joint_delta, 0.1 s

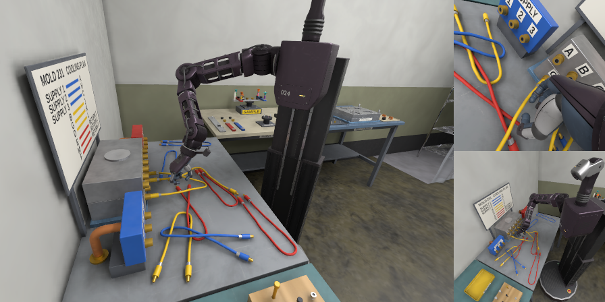R joints 65 60 -115 105 24 -51 102, 419 -275 82, -14 6 -99, 93 -34 -16, 12, tips 14 21 90, 15 55 91, 5 36 62, -8 33 56, -17 33 50. Torso joints 842. Base. Camera 913 235 572, -76 -48 -44, -56 82 7

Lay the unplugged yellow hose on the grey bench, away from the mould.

R527491474461495633345496t500503499i501496499m500500500r500501499l500500500
